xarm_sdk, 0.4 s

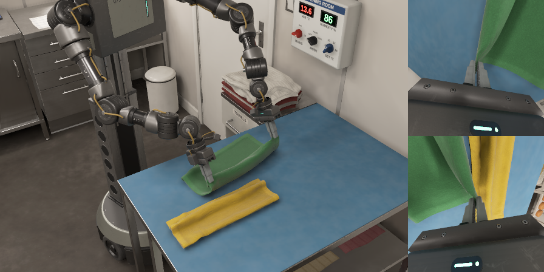R 676 -167 906, 44 -4 -90, 89 -8 44, 5. L 702 204 912, 44 -4 -89, -89 7 -45, 6. Base. Camera 1515 -1043 1959, -57 58 -58, 74 68 -4
right.set_servo_cartesian([676.4, -167.2, 906.4, 153.6, 0.2, 85.0])
right.set_gripper_position(37)
left.set_servo_cartesian([701.8, 203.8, 911.9, -153.5, -0.2, -94.5])
left.set_gripper_position(44)
base.move(0.0, 0.0, 0.0)

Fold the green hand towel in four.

right.set_servo_cartesian([655.1, -166.1, 909.1, 161.9, 0.2, 86.1])
right.set_gripper_position(0)
left.set_servo_cartesian([670.6, 207.5, 910.1, -161.2, 0.1, -94.0])
left.set_gripper_position(56)
base.move(0.1, 0.0, 0.0)
